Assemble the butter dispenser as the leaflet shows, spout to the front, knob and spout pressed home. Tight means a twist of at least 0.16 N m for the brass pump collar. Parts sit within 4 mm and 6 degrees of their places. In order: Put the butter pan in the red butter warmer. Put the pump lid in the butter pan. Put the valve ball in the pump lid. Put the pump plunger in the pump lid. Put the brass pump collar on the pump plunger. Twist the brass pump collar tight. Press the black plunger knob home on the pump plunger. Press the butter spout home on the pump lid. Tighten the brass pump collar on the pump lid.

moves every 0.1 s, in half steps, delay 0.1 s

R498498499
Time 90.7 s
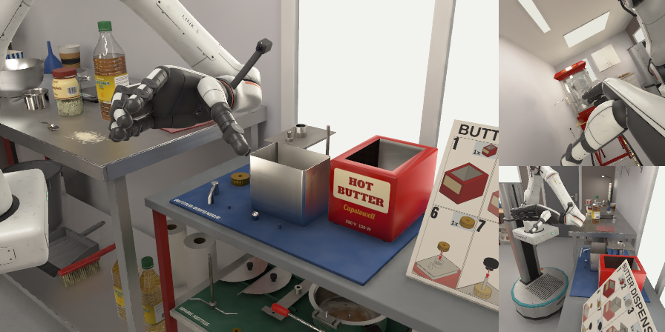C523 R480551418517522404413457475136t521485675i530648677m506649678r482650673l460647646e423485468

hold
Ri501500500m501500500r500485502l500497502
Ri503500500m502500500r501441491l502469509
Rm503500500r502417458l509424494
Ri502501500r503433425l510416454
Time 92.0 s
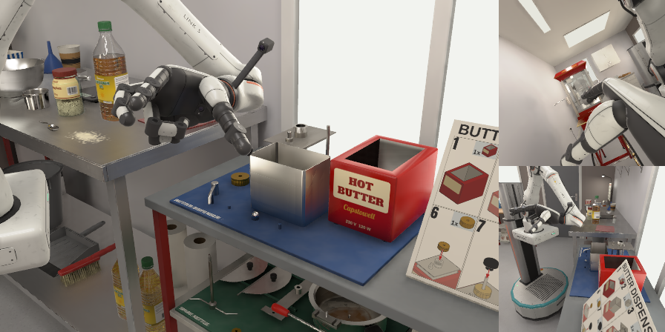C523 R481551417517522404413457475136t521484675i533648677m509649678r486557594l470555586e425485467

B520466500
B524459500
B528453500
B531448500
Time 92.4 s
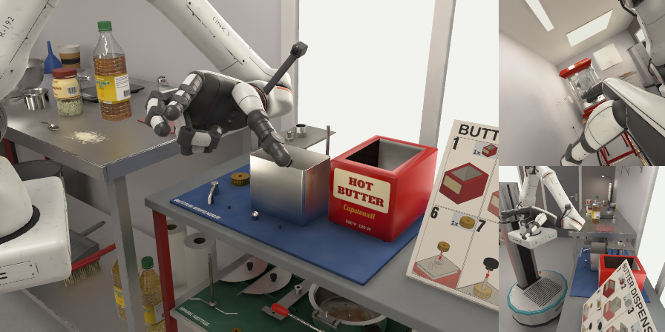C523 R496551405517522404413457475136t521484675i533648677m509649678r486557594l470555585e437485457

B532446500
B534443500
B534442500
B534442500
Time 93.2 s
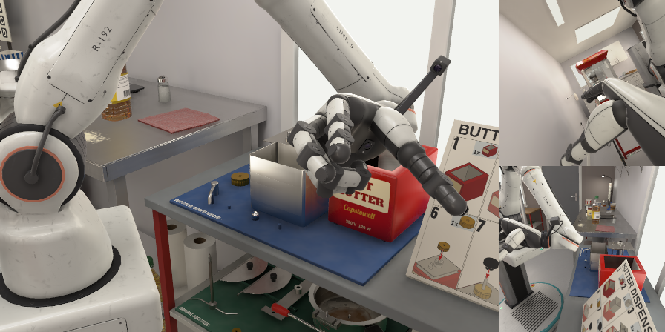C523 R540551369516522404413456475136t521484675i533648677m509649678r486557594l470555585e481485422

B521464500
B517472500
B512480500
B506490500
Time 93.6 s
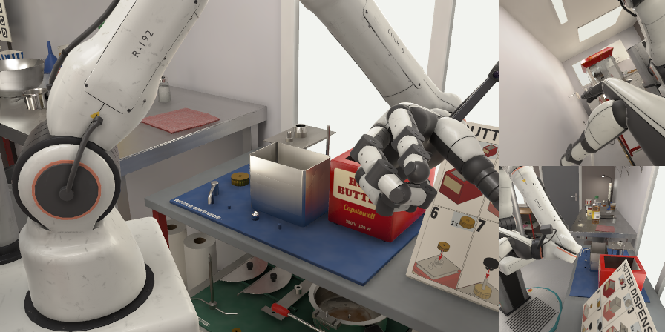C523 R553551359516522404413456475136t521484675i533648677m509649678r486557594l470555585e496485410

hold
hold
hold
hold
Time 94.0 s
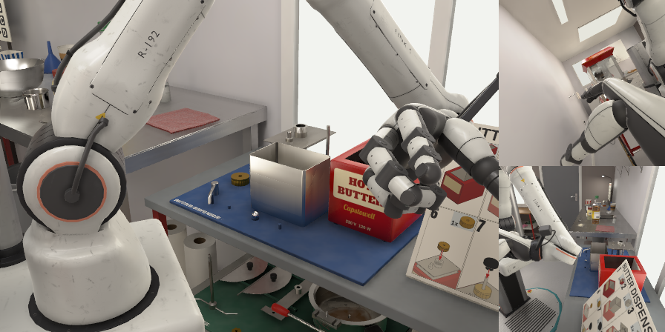C523 R554551358516522404413457475136t521484675i533648677m509649678r486557594l470555585e498485408

hold
hold
R497502512504500500500t500502501i501497501m500498500
R495506529509500500500t500507502i501492501m500492500
R497510549514500502500t500513501i500488500m500488500
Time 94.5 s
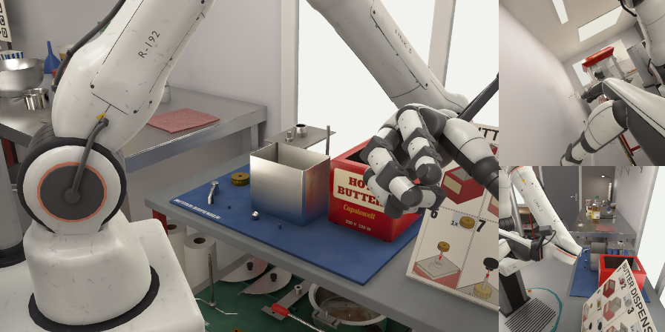C523 R554551359516524404413457475136t521485675i533647678m509649678r486557594l470555585e498485408

R497514563519498502500t500506501i500493499m500489500
R495520582526498501500m500495500
R492524593530498503500m500498500
R492524598530498503500
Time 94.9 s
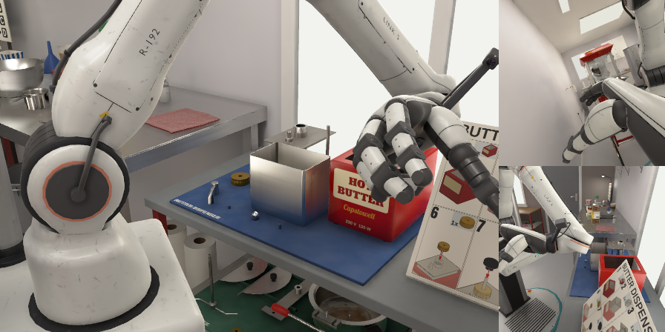C523 R554556373517537408414460468120t521494678i534635678m509636678r486557594l470555585e495484413

R493522596528498502500t500501499
R493522600530498503500t500503499
R491522600530496503500t500503500
R489522599528496502500i500499500m500498500
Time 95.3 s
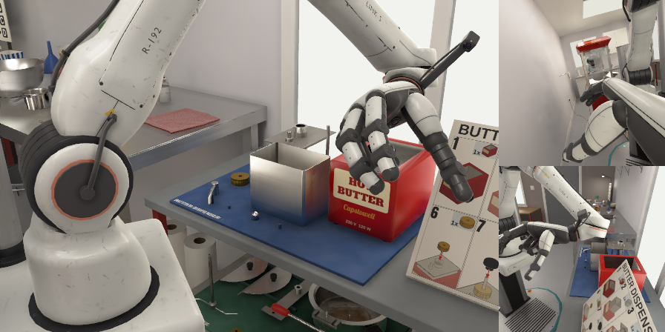C523 R552562396517555418415466460119t522495677i534635678m509635678r486557594l470555585e493485420

R488522598527496504500t500501500i500499500m500499500
R487520595527496504500t500501500i500501500m500501500
R486518597527496504500i500501500m500501500
R485516599527496504500
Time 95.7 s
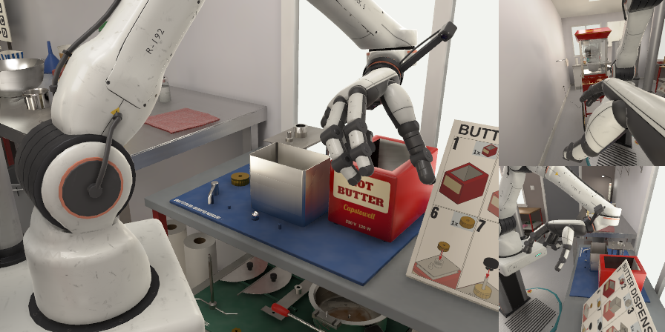C523 R550568418517570430417472452116t522497677i534635678m509635678r486557594l470555585e491487427

R483516598526496506500
R480516596526496506500
R477516597526496506500
R477514597526496506500
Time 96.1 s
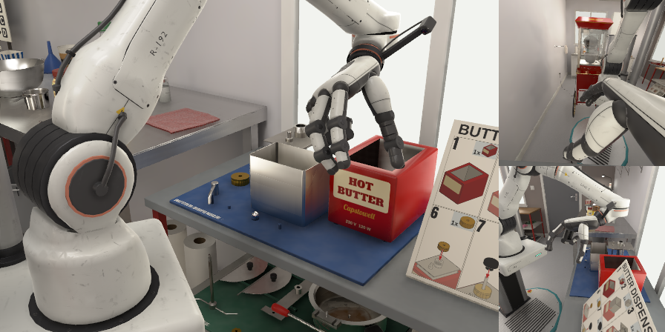C523 R547572438516580442419478446117t522497677i534635678m509635678r486557594l470555585e491490434

R475514596528496506500
R473512596525496507500
R473512596525496507500
R471514595525496507500
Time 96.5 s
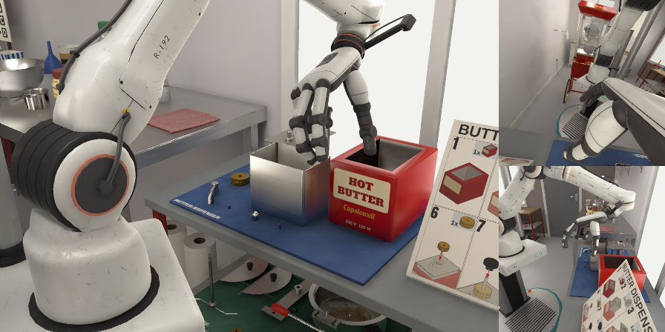C523 R540577464513591460421485440117t522497677i534635678m509635678r486557594l470555585e490493440

R470512592525494507500
R468512593525494507500
R468514593525494507500
R466516592527494508500
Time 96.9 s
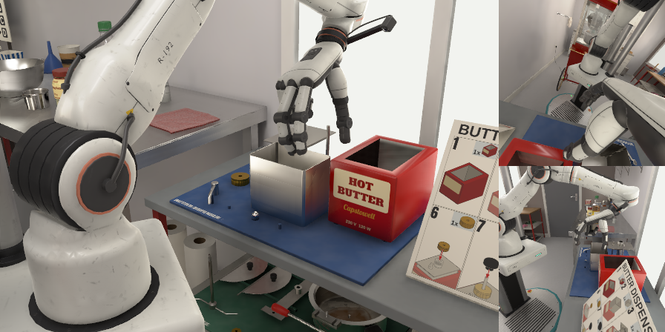C523 R533581486508597476424490436117t521497677i534635678m509635678r486557594l470555585e489498447

R466518592526496510500
R470518579523496508500
R476516566521496507500
R483510545518496504500
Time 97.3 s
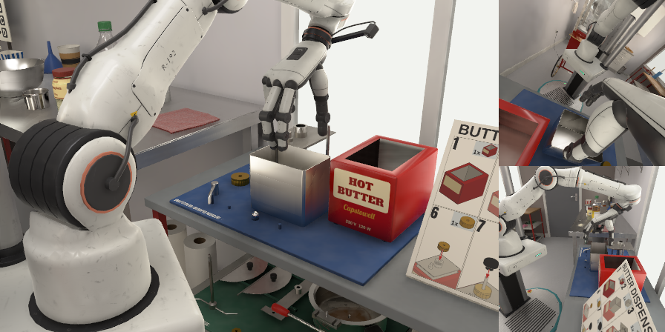C523 R527585504503599490426495433117t521497677i534635678m509635678r486557594l470555585e488505454

R491506529513498501500
R496502514
hold
hold
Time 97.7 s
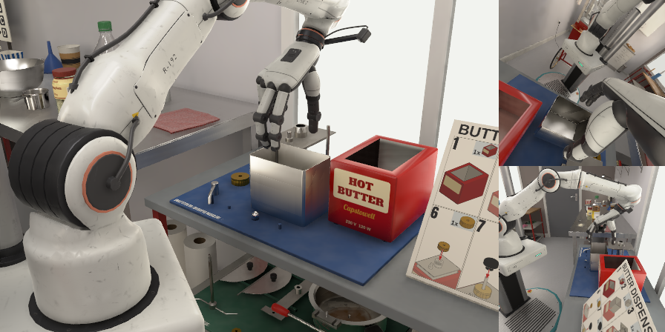C523 R523587514501600499428499431117t521497677i534635678m509635678r486557594l470555585e488507456

R500498496502500501500
R498500495
R494512489504500502500
R488524483504500502500
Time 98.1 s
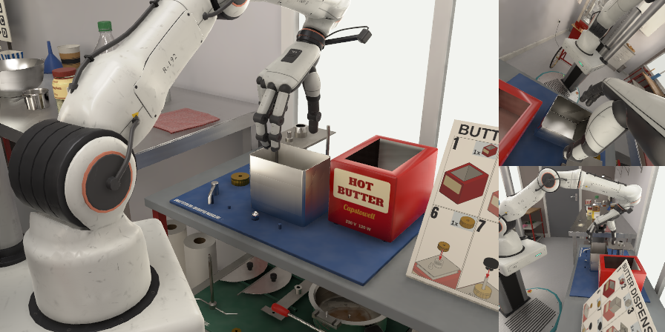C523 R523588514500600500428500431117t521497677i534635678m509635678r486557594l470555585e488506455

R488532483504500502500
R492534488
R497532492
R498526495
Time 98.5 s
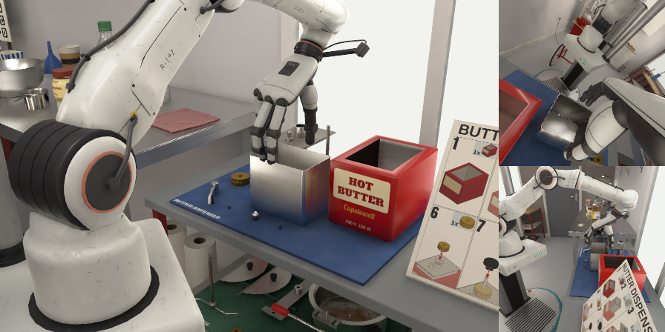C523 R521594512499600502428501431117t521497677i534635678m509635678r486557594l470555585e487504454

R499514497
R499502497
R499498497
hold
hold
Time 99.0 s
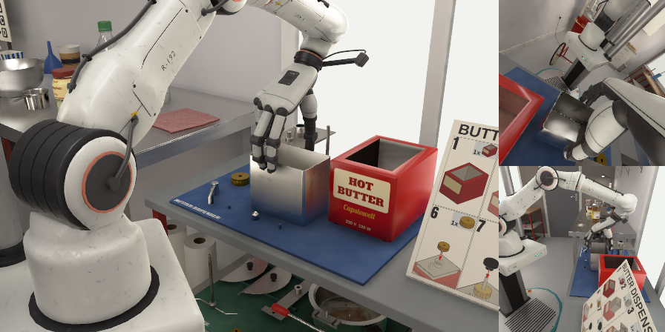C523 R521599511499600502428500431117t521497677i534635678m509635678r486557594l470555585e488505454

hold
R499496497
R498496495
hold
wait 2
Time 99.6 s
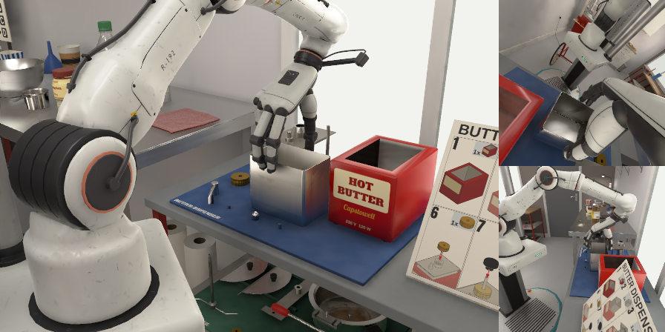C523 R521598511499600502428501431117t521497677i534635678m509635678r486557594l470555585e488504454

Rt500504500i500495500m500495500
hold
Rt500504500i500495500m500495500
Rt500504500i500495500m500495500
Rt500504500i500495500m500495500
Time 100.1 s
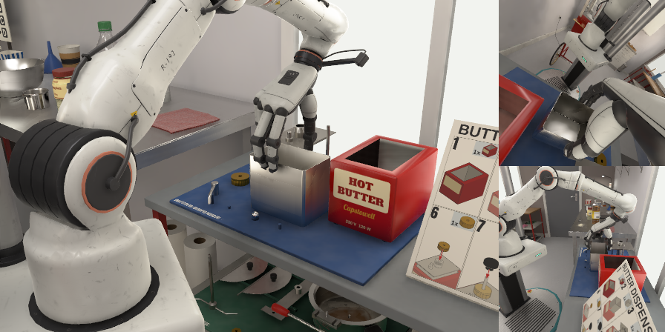C523 R521598511499600502428501431106t522502677i534630678m509630678r486557594l470555585e488504454

Rt500504500i500495500m501500500
Rt500499500i500499500m500501500
Rt500508500i500496500m500495499r500500498l500500498
Rt500518500i499491500m500489499r500500496l501500496
Rt501526499i499487500m500486499r500500496
Rr500500496l501501496
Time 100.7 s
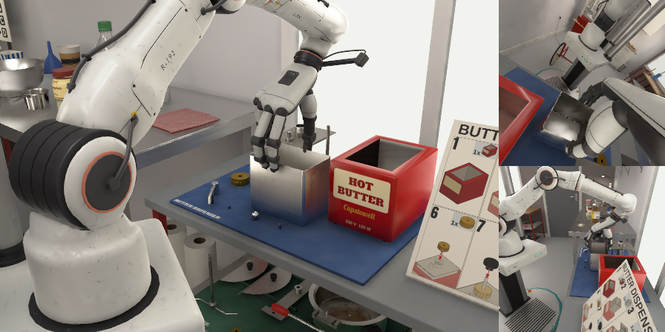C523 R521598511499600502428501431100t521506677i534626678m509628678r486557591l470555582e488504454

Rt501526499i499486500m499485499r500500496l501501496
Rr500501496
Rr500501496l500501497
Rm500485499r500501496l500501497
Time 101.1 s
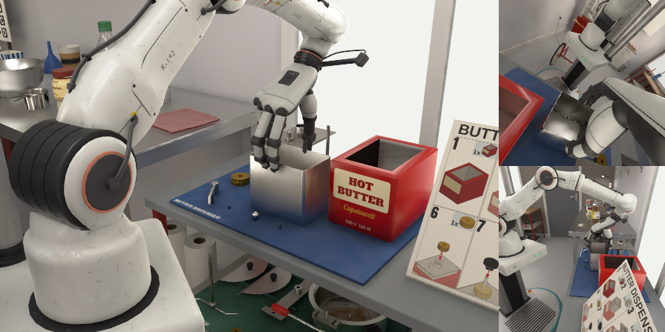C523 R521598511499600502428500431099t521506677i534625678m509627678r486557586l470557578e488504454

R499486497
R499466497500500500500r500501497l500501497
R495436497500490500500
R487408500503472499500r499502498l500501498
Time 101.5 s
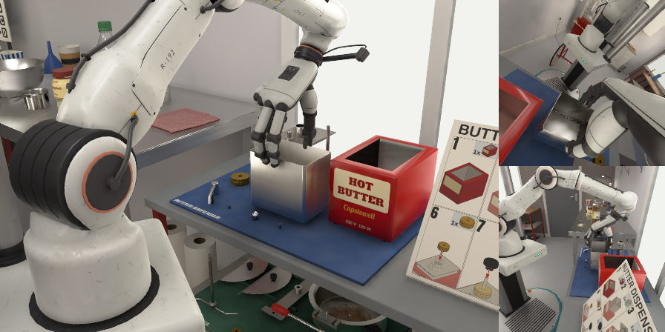C523 R521596511499600502428500431099t522506677i533625678m509627678r486558582l469558575e487503453

R482396501502458496500
R480392500502452496500
R487400499500450496500r500502499l500501499
R502408496500448496500
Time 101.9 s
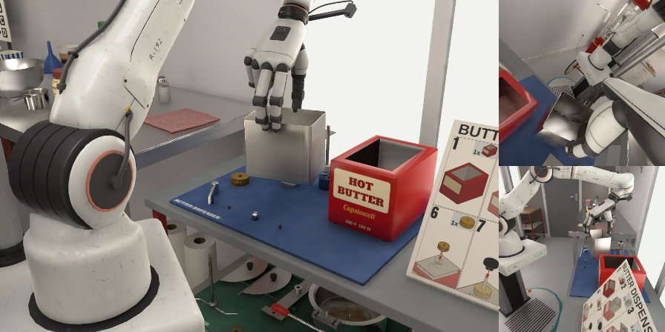C523 R518572511499600505454504411099t522506677i533625678m509627678r486559580l469559573e480496451

R519426491500448496500
R542440486502448496500
R563454483502448496500
R583468479502450496500
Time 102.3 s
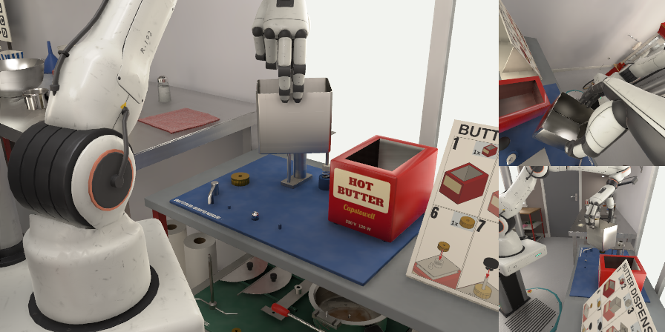C523 R524558510499600507492507401099t522506677i533625678m509627678r486561580l468560572e475491448

R595478476503450497500
R600484474503450497500
R605482474504448495500
R607482475507448494500
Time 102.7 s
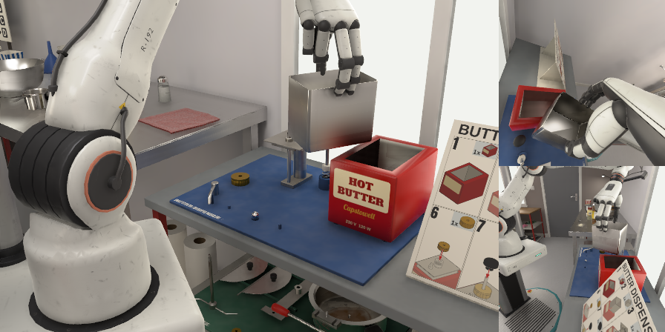C523 R542555506497600508525508404099t522506677i533625678m509627678r486561580l468560572e478489443

R607482475507448494500
R604484476507450494500
R582496481505462494500
R550516488505478494500
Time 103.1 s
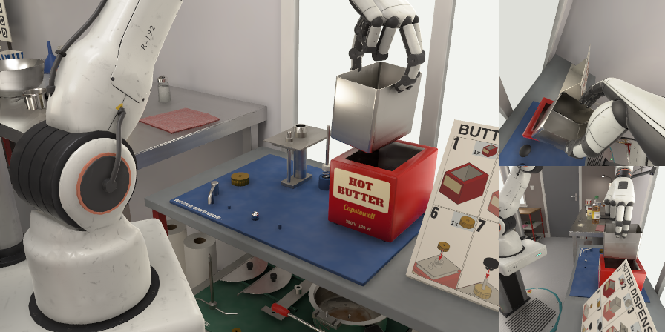C523 R568552501493599510563512423099t522506677i534625678m509627678r486561580l468560572e481486437

R520522494504488495500
R506510496
R501496498502500496500
hold
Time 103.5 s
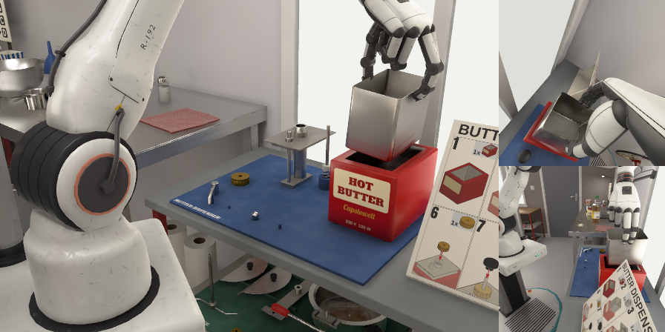C523 R572556500494599511569512429099t522506677i534625678m509627678r486561580l468560572e482485434

hold
R497504492497502497500
R494510489495502496500
R494512493497502497500
